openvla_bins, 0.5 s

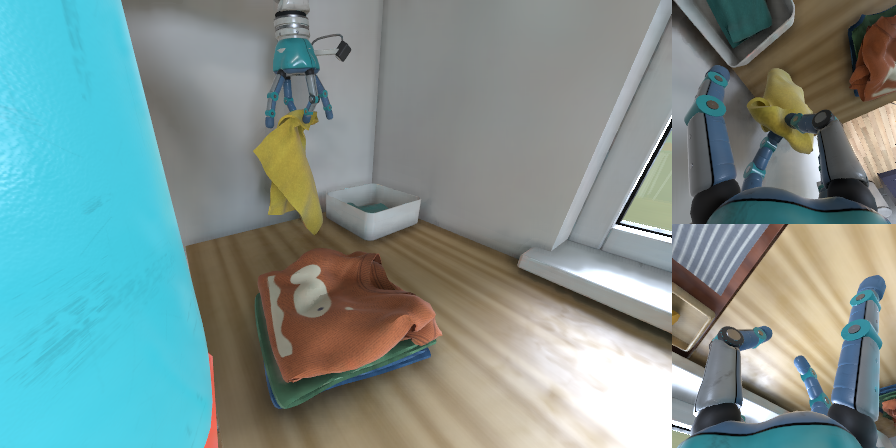R 380 187 -67, -1 90 43, -55 -36 75, 39, tips 0 -26 123, 90 0 114, 0 26 123, -96 0 108. L -67 -212 483, 6 88 47, 71 29 -64, 4, tips 0 10 120, 75 0 122, 0 -7 119, -75 0 122. Base. Head 55 25. Camera 289, 0 -91 -42

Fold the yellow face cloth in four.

128 128 128 128 128 128 79 128 128 128 128 128 128 128 128 128 128 128 128 138 84 100 140 175 139 0 128 128 128 128 128 128 128 128 128 128 128 128 128 128 128 128 128
